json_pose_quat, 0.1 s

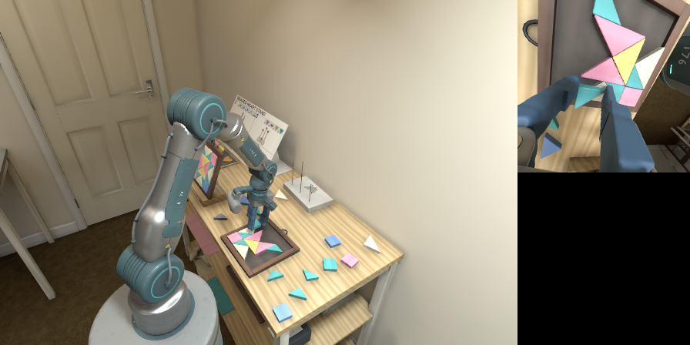R 451 -5 52, -18 9 -98, -90 38 20, 40. Base. Camera -205 -511 840, 68 49 -55, 58 -82 -1
{"arm": {"position": [0.451, -0.005, 0.052], "rotation": [0.050, 0.552, -0.828, -0.087], "gripper": 0.040}, "base": [0.000, 0.000, 0.000]}

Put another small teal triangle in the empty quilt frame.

{"arm": {"position": [0.451, -0.012, 0.048], "rotation": [0.056, 0.555, -0.826, -0.080], "gripper": 0.034}}
